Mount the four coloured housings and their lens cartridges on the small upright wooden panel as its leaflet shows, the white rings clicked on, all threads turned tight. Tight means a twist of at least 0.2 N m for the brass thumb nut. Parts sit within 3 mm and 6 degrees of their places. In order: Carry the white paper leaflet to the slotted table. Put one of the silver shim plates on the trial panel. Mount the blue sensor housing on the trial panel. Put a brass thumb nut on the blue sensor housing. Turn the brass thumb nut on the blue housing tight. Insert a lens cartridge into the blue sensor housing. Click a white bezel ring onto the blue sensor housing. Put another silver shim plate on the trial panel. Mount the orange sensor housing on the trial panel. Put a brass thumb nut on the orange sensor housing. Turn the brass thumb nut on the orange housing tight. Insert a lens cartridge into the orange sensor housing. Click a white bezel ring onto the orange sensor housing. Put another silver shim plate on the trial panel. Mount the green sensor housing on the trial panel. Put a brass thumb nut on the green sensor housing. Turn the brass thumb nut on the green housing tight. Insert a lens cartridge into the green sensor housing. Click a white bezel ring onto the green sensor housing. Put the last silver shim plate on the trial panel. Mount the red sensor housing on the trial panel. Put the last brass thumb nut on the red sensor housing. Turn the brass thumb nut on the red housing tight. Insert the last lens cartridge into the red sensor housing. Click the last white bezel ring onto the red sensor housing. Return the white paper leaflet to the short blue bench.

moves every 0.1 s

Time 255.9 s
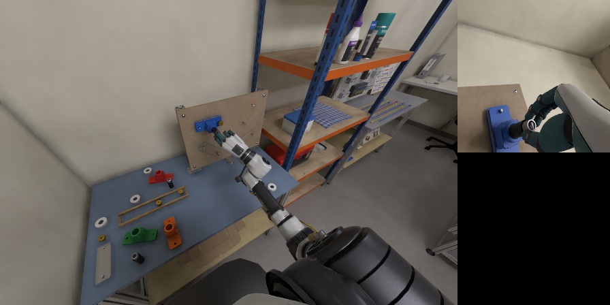C542 R488594390451498587439429464011t516534625i524560625m506559625r490542556l478542551e555623286 E470542

R496498504t499520493
R496498504
R496498505
R496498505
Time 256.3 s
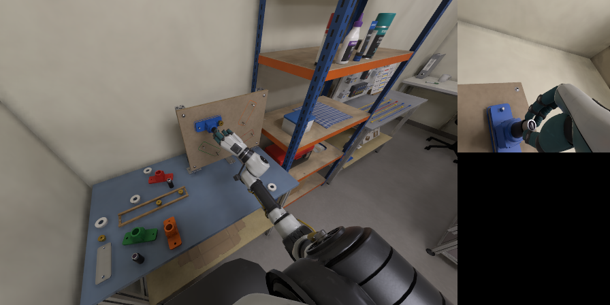C542 R486594392452498587439430464011t515534625i524560625m506559625r490542556l478542551e553623288 E470542

R496498504
R496498504
R496498505
R496498506
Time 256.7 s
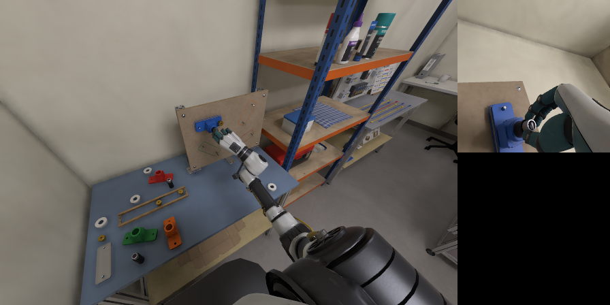C542 R485594394452498587439430464011t515534625i524560625m506559625r490542556l478542551e551623290 E470542

R496498506
R496497505
R496497505
R496497505
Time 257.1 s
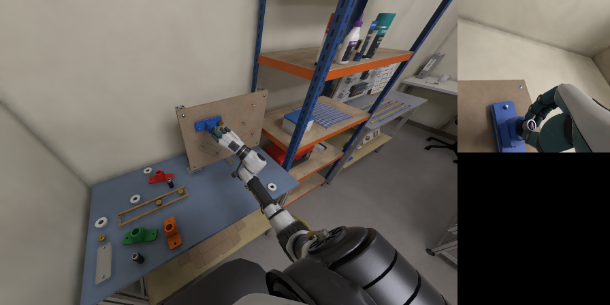C542 R484594396452498587439430464011t515534625i524560625m506559625r490542556l478542551e549622291 E470542

R496497505
R496497505
R496497505
R496497505500500500500
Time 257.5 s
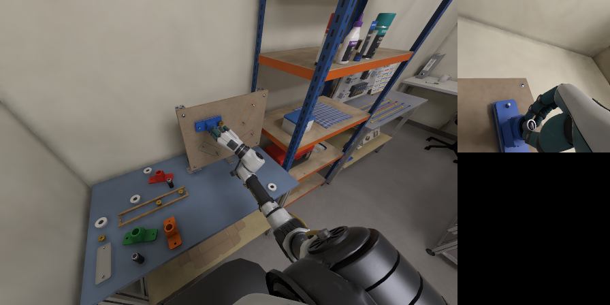C542 R483594398451498587439430464011t515534625i524560625m506559625r490542556l478542551e547622293 E470542

R497497505
R500497499
hold
hold
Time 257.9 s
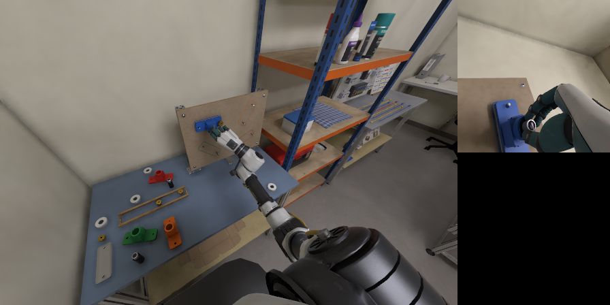C542 R483594399452498587439429465011t515534625i524560625m506559625r490542556l478542551e547622293 E470542

hold
hold
hold
R500498498
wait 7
Rt500514496i499493498m500492496
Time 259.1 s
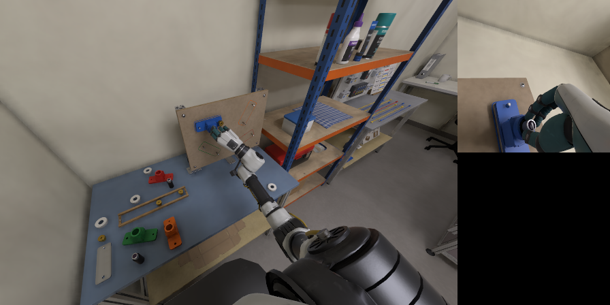C542 R483594398451498587439430464011t515534625i524560625m506559625r490542556l478542551e547622293 E470542

Rt500504499i500498499m500497499
Rt500499500i500501500m500501500
Rt500497500i500504500m500503500
Rt499494500i500505500m500505500
Rt499485499i500516500m500515500r500498503l500499501
